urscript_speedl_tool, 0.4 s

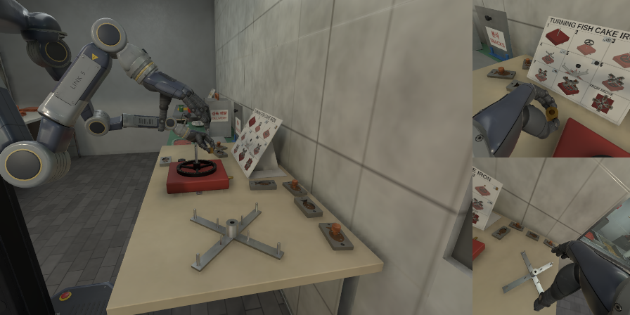R -134 118 604, 10 99 12, 99 -11 5, 96, tips 15 -12 123, 21 106 124, 4 106 125, -13 107 122, -28 104 102. L -130 352 1154, 61 70 -36, -52 1 -86, 19, tips 14 -30 124, 23 -63 124, 6 -65 126, -10 -43 56, -22 -42 51. Base. Camera 443, 0 33 95, 100 0 0

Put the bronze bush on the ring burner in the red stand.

speedl(in_tool([0.000, 0.000, 0.000, 0.00, 0.00, 0.00]), a=5) # right
rq_move(0) # right
set_thumb([0.000, 0.000, 0.000]) # right
set_index([0.000, 0.000, 0.000]) # right
set_middle([0.000, 0.000, 0.000]) # right
set_ring([0.000, 0.000, 0.000]) # right
set_little([0.000, 0.000, 0.000]) # right
speedl(in_tool([0.143, 0.148, -0.074, -0.35, -0.09, 0.35]), a=5) # left
rq_move(244) # left
set_thumb([0.003, -0.008, -0.002]) # left
set_index([-0.001, 0.003, -0.002]) # left
set_middle([0.001, 0.003, -0.002]) # left
set_ring([0.000, 0.000, 0.000]) # left
set_little([0.000, 0.000, 0.000]) # left
set_base([0.000, 0.000, 0.000])
